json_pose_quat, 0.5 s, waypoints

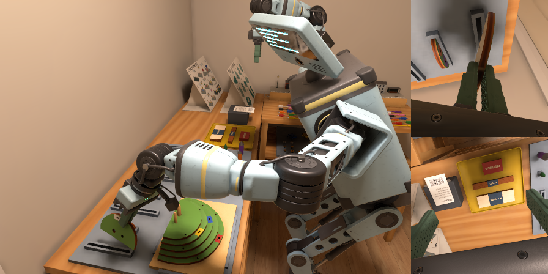R 352 -251 395, 0 0 -100, 0 100 0, 110. L 624 552 124, 47 11 -87, 29 92 27, 7. Base. Camera 288 1016 635, 21 -86 -46, -97 -23 -2
{"right": {"position": [0.352, -0.251, 0.395], "rotation": [0.000, 0.000, -1.000, 0.000], "gripper": 0.110}, "left": {"position": [0.624, 0.552, 0.124], "rotation": [0.230, 0.174, 0.952, 0.098], "gripper": 0.007}, "base": [0.000, 0.000, 0.000]}

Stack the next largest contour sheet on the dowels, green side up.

{"left": {"position": [0.558, 0.524, 0.136], "rotation": [0.350, 0.389, 0.829, 0.199], "gripper": 0.000}}
